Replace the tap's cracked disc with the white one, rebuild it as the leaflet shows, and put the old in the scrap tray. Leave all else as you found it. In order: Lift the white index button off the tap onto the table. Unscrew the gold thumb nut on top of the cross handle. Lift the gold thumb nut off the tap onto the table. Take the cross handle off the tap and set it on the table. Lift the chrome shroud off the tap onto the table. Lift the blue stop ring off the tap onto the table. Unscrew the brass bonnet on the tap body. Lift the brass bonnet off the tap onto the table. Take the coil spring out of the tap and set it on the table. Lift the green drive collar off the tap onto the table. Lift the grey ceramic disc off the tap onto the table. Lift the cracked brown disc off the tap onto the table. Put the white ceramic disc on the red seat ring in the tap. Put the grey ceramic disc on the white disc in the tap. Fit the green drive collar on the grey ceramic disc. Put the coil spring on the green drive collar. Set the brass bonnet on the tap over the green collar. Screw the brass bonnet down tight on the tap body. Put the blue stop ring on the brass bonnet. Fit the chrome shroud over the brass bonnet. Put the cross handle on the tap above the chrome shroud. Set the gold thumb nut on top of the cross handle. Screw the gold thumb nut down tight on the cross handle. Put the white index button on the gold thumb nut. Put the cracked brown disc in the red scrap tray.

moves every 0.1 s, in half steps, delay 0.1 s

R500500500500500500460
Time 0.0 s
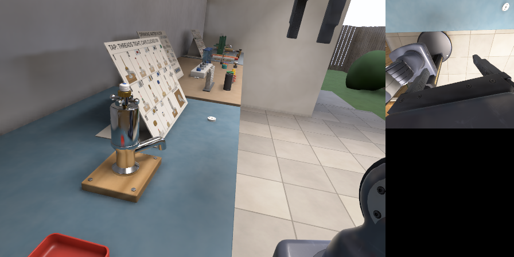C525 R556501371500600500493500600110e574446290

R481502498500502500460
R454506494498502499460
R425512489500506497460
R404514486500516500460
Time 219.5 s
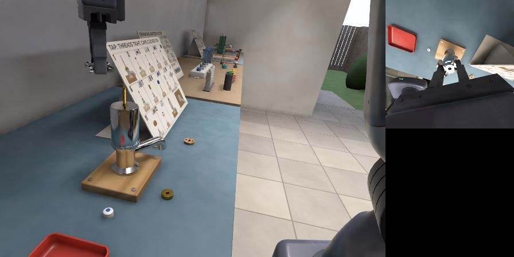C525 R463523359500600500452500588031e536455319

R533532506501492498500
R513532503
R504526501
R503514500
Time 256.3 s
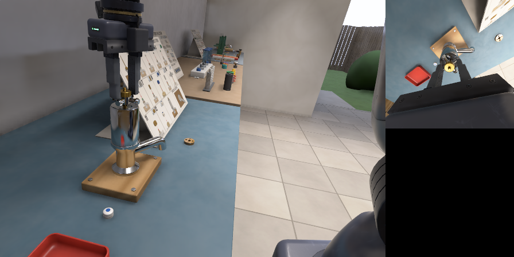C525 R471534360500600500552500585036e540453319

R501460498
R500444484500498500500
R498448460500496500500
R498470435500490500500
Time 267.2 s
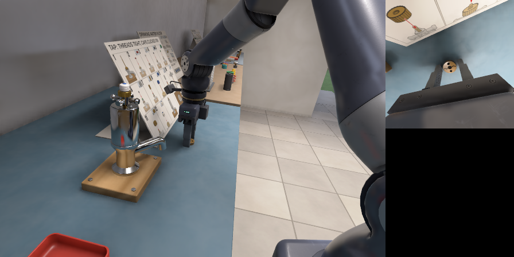C525 R506581407500600500526500597032e540470352

R500498500
hold
hold
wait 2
R501470498
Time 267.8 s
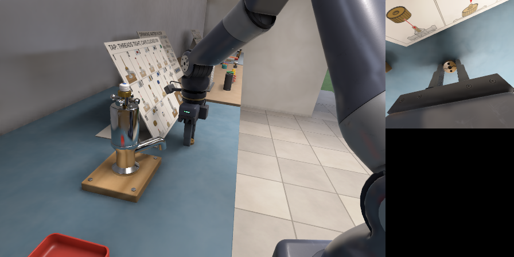C525 R506581407500600500526500597031e540470352

R501436498
R500410500
R500396500500498500500
R500388500
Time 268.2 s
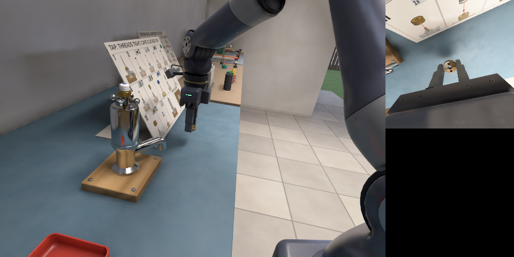C525 R506567407500600500526500597031e542465348

R500390500500496500500
R498408496500496500500
R496434486500496500500
R483458456500496500500
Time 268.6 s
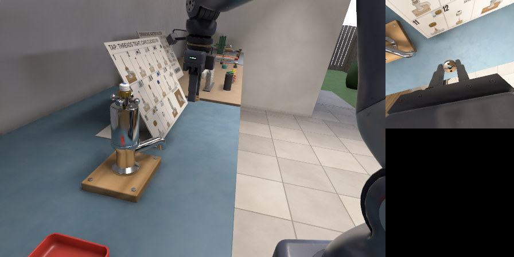C525 R506544406500600500523500597031e547458339

R471472426500496500500
R463482405500494500500
R461490395500494500500
R461494395498494499500
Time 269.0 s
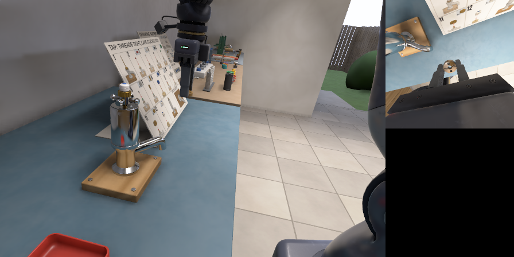C525 R498540387500600501519499598031e549453326

R461494398497494500500
R461496395499492502500
R461496395500492500500
R459498397500494500500
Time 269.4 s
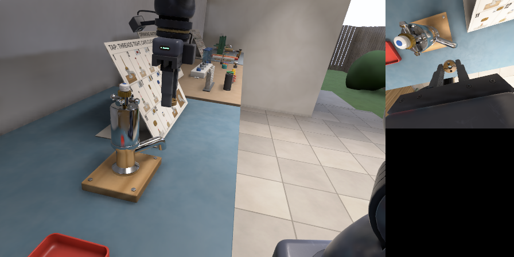C525 R490539364500600501513499599031e551450316

R461498398499494502500
R461500395497494500500
R461500398497494500500
R459502397499494502500
